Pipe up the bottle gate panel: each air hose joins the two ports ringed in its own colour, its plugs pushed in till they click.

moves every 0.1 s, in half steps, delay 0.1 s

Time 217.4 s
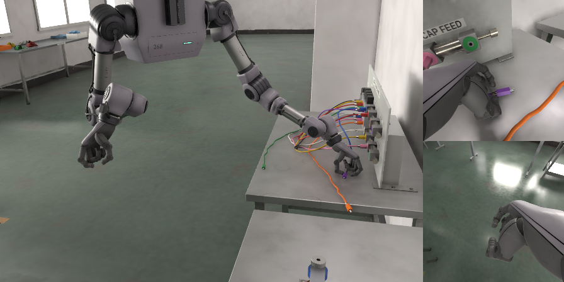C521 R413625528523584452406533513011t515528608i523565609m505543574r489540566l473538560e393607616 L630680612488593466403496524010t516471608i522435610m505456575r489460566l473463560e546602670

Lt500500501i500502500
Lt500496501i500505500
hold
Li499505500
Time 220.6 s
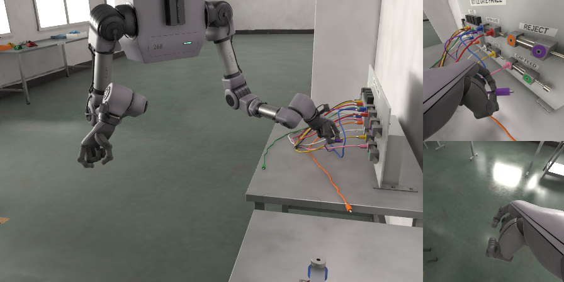C521 R413625528523584452406533513011t515528608i523565609m505543574r489540566l473538560e393607616 L618645618542586473451496413000t514464608i521448610m505455562r488457555l472460551e526609667

L511462494495450497500
L528472488493450497500
L542486486494450499500
L546498487496456499500t502491496i499510494
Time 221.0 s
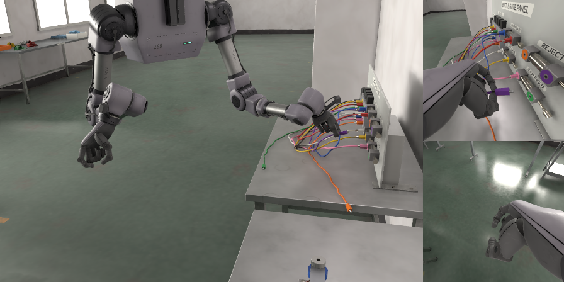C521 R413625528523584452406533513011t515528608i523565609m505543574r489540566l473538560e393607616 L622638617552584486485492401000t514464608i521448610m505455562r488457555l472460551e532607655

L542502486496464499500t502492497i499509495
L533504490498476500500t502495499i500506497
L524500495500488500500t502494498i499507496
L512500498
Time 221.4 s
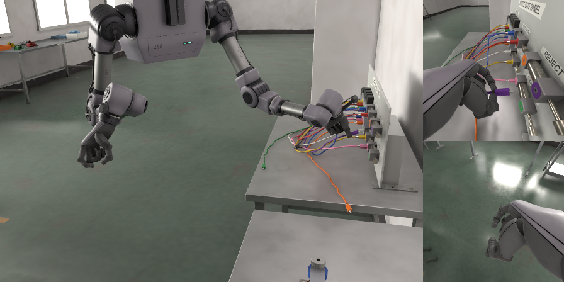C521 R413625528523584452406533513011t515528608i523565609m505543574r489540566l473538560e393607616 L630639616555584497509490401000t514464608i521447610m505455562r488457555l472460551e543601642

Lt502494498
hold
hold
L508498498
L516496497
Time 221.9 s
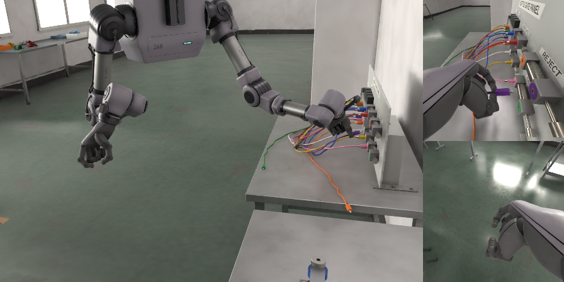C521 R413625528523585452406533513011t515528608i523565609m505543574r489540566l473538560e393607616 L631639615555584497510490401000t514464608i521447611m505455562r488457555l472460551e544600641

L527494493
L531494490
L531494490
L525494493
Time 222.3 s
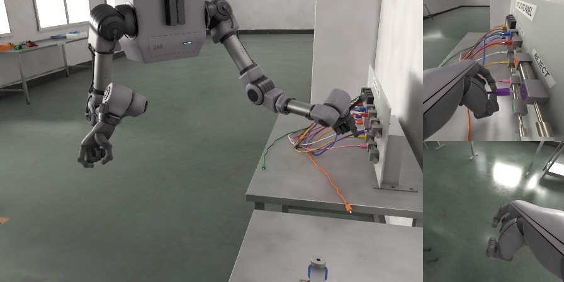C521 R413625528523584452406533513011t515528608i523565609m505543574r489540566l473538560e393607616 L636638614555584497510490401000t514464608i521447611m505455562r488457555l472460551e548597638

L516496497
L509496496
L502490498
L499482496t502493497i499508495
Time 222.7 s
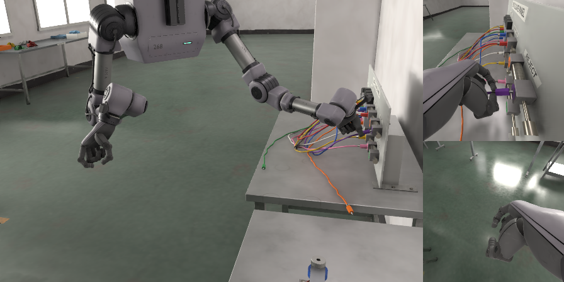C521 R413625528523585452406533513011t515528608i523565609m505543574r489540566l473538560e393607616 L640637613554584497510490401000t514464608i521447611m505455562r488457555l472460551e550594636

L501478496t502492496i499509494
L503480495t503491496i499510493
Lt503490496i499512493
L505492495t503489495i499513491
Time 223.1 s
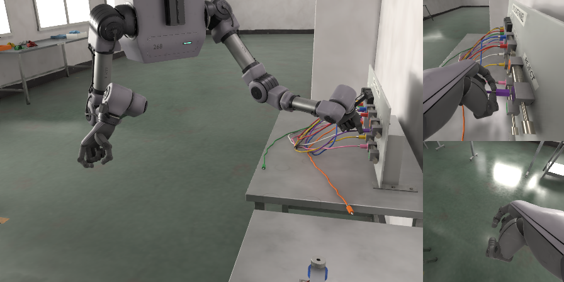C521 R413625529523585452406533513011t515528608i523565609m505543574r489540566l473538560e393607616 L639634613554584497510490401000t514463607i521446611m505455562r488457555l472460551e550594636

Li499514491
Lt503489495
hold
hold
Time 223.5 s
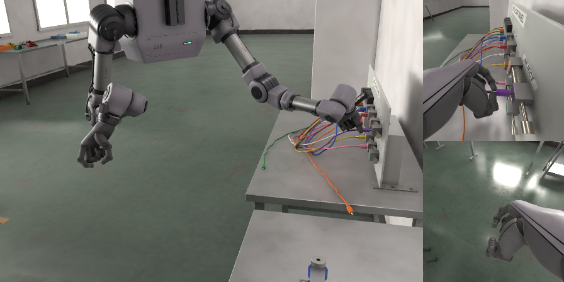C521 R413625529523585452406533513011t515528608i523565609m505543574r489540566l473538560e393607616 L639634613554584497510491401000t514463608i521446611m505455562r488457555l472460551e551594635

L509494494
L515492491
L518490488
L522488488
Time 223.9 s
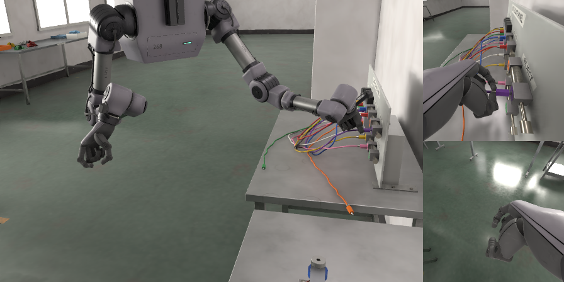C521 R413625529523585452406533513011t515528608i523565609m505543574r489540566l473538560e393607616 L640634612554584498510491401000t514462607i521446611m505455562r488457555l472460551e551593635

L524486487
L528486484
L528486484
L530484484
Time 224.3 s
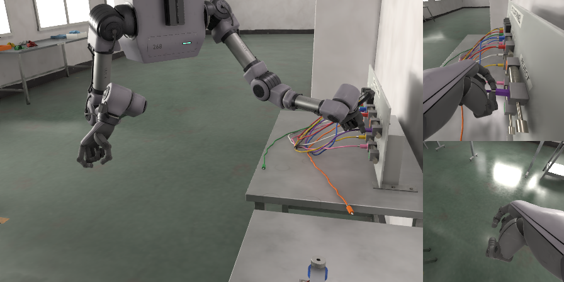C521 R412625529523585452406532513011t515528608i523565609m505543574r489540566l473538560e393607616 L641633612554584498511491401000t513461607i522445611m505455562r488457555l472460551e553592633

L531484484497502496500
L530484486
L518488490
L507492497
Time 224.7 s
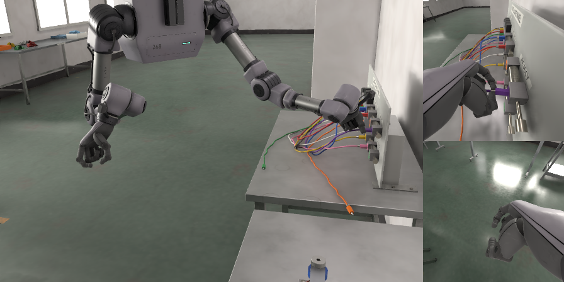C521 R412625529523585452406532513011t515528608i523565609m505543574r489540566l473538560e393607616 L641633612554584498511491401000t513461607i522444611m505455562r488457555l472460551e553591632

L498496500
L491500504
hold
hold
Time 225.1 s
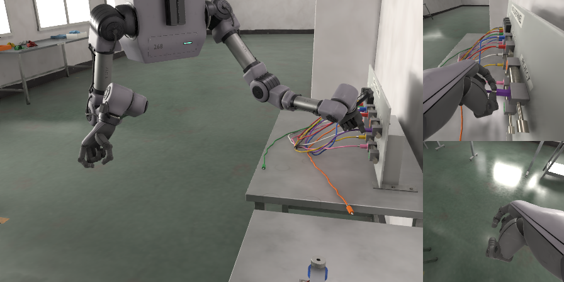C521 R413625528523584452406533513011t515528608i523565609m505543574r489540566l473538560e393607616 L641633612555583497510490401000t514462608i521446612m505455562r488457555l472460551e551593635

L492500500
hold
Lt503488494i499515489
Lt503489494
L494500501t502493496i499509492m500501503r500501503l500501502
L496502501t501502499i500498496m500502507r500501505l500501504
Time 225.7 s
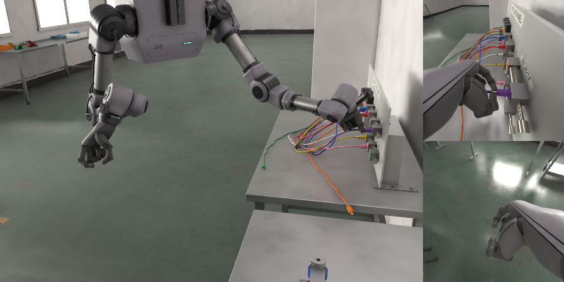C521 R413625528523584452406533513011t515528608i523565609m505543574r489540566l473538560e393607616 L641633612555584497510490401000t514463608i521446612m505455562r488457555l472460551e551594635

L496500499t501508500i501490497m500500508r500504507l500500506
L494496499t501509501i501489498m500499507r500502508l500500506
L490484500m500500506r500501506l500501504
L480472502i500497501l500502503
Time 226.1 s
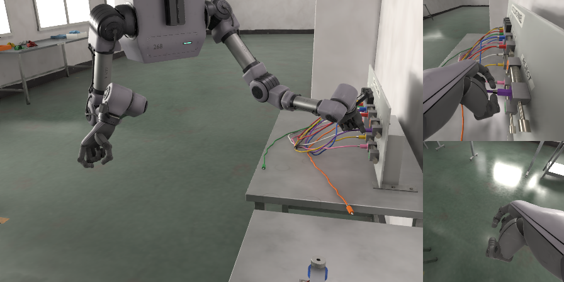C521 R413625528523584452406533513011t515528608i523565609m505543574r489540566l473538560e393607616 L640633612555584497510490401007t515469608i522438609m505456571r489461563l473461557e551594635

L459466508500504500500t500501500
L436468518502512502500
L412480529505528503500i500501500
L393494539505542503500
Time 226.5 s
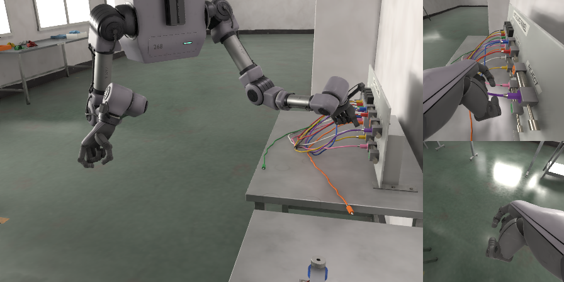C521 R413625528523584452406533513011t515528608i523565609m505543574r489540566l473538560e393607616 L631626614554584495506490401011t515472609i523435610m505457574r489460566l473463560e546599641

L386506544507550505500
L389512546507556505500
L396520543507558505500
L404524541507556505500
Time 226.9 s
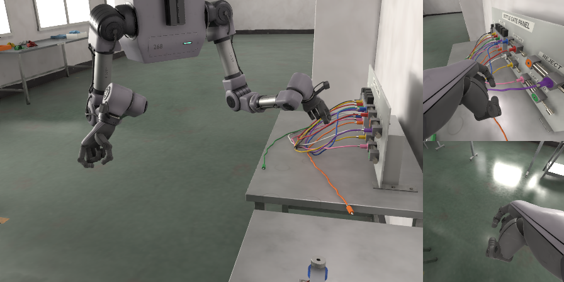C521 R413625528523585452406533513011t515528608i523565609m505543574r489540566l473538560e393607616 L608626622547586480471494405011t515472608i522436610m505457574r489460566l473463560e524610662

L406528539507556505500
L410532538507556503500
L413538537507556503500
L417542534505554505500
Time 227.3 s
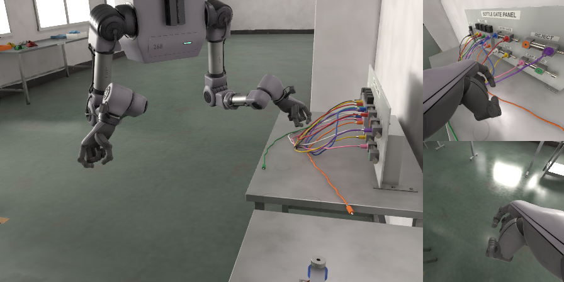C521 R413625528523585452406533513011t515528608i523565609m505543574r489540566l473538560e393607615 L587632629533589468434498425011t515472608i522436610m505457574r489460566l473463560e500609684

L417552534505556505500
L419560534505556505500
L423574533507556505500
L426586531507556505500
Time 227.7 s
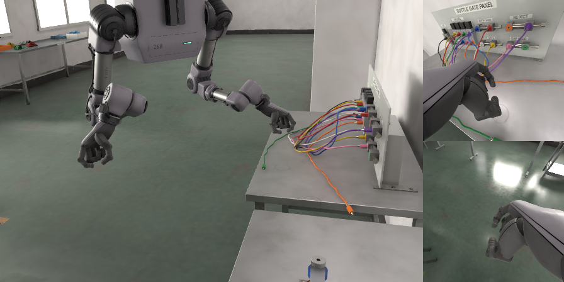C521 R413625528523585452406533513011t515528608i523565609m505543574r489540566l473538560e393607616 L569643636516591463410498457011t515472608i522436610m505457574r489460566l473463560e482598703

L439588522505548505500
L454584517503538504500
L472564512501526504500
L483542509500516502500
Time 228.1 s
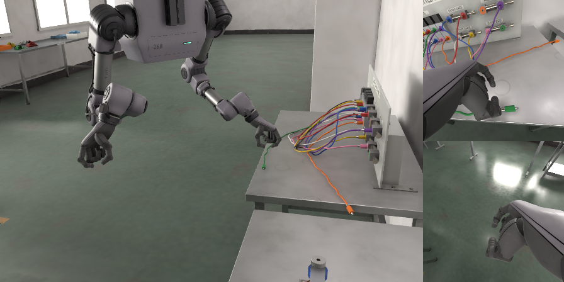C521 R413625528523585452406533513011t515528608i523565609m505543574r489540566l473538560e393607616 L555661641500593464400497491011t515472608i522436610m505457574r489460566l473463560e477590713

L494518503
L498506500
L500500500500500502500
L502500500
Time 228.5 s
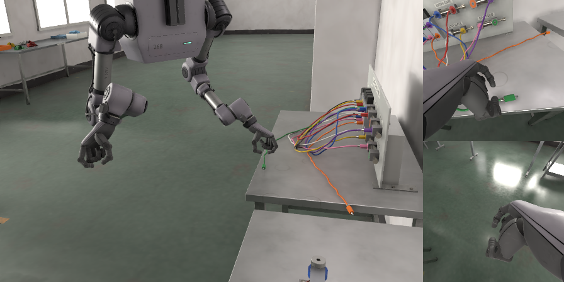C521 R413625528523584452406533513011t515528608i523565609m505543574r489540566l473538560e393607616 L552667642497593464400496499011t515472608i522436610m505457574r489460566l473463560e478589714

hold
L500502498
L500512498
L499526496500498500500
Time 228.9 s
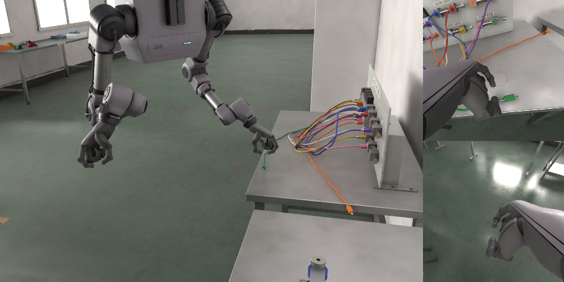C521 R413625528523584452406533513011t515528608i523565609m505543574r489540566l473538560e393607616 L552667642496593465400495499011t515472608i522436610m505457574r489460566l473463560e478589714

L498542490500496500500
L497552486500494500500
L500548488
L501536494
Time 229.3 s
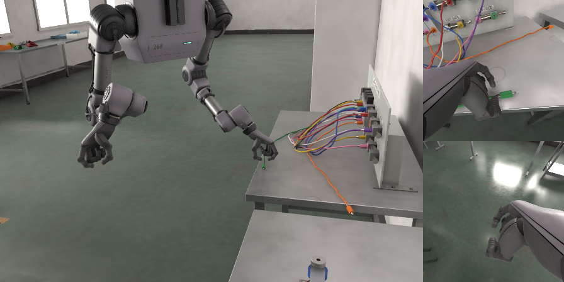C521 R413625528523584452406533513011t515528608i523565609m505543574r489540566l473538560e393607616 L552675640497593464400495496011t515472608i522436610m505457574r489460566l473463560e479593709

L500520500
hold
hold
Lt500499501i500501500
Lt500496500i500505500
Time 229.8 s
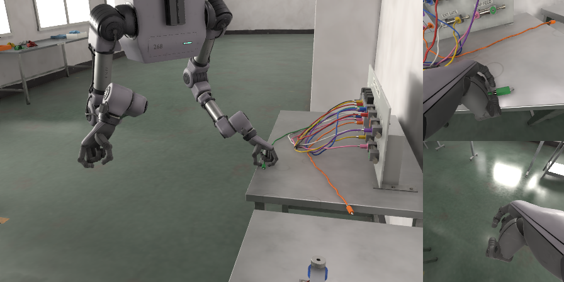C521 R413625528523584452406533513011t515528608i523565609m505543574r489540566l473538560e393607616 L552680640497593464400495496010t516472608i522436609m505457574r489460566l473463560e480595707

hold
Li500505500
Lt499498501i499504501
Lt499498501i499504500
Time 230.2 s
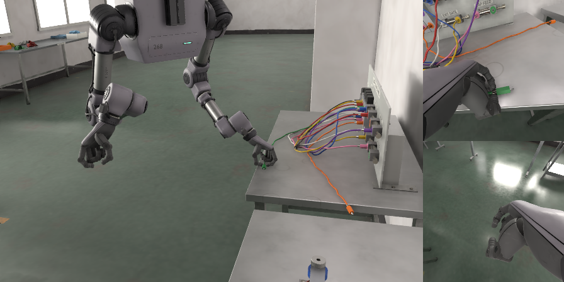C521 R413625528523585452406533513011t515528608i523565609m505543574r489540566l473538560e393607616 L552680640497593464400495496004t516468607i522442609m505457574r489460566l473463560e480595707

Lt499497501i499505500
Lt500497501i500505500
Lt500497501i500502500
Lt500499499i500502498m500500499
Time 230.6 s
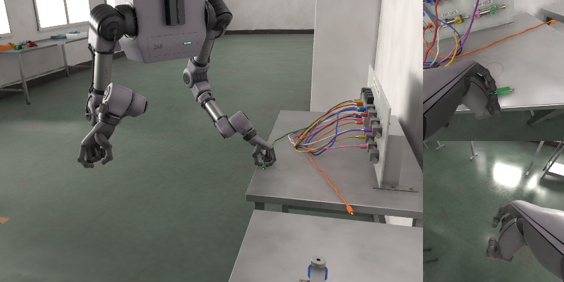C521 R413625528523584452406533513011t515528608i523565609m505543574r489540566l473538560e393607616 L552680640497593464400495496000t516466608i521446610m505457574r489460566l473463560e480595707

Lt500493497i499507495m500500497r500500498l500500498
Lt501489495i499511493r500500497
Lt501489496m500500497r500500497l500500497
Lm500500497r500500497
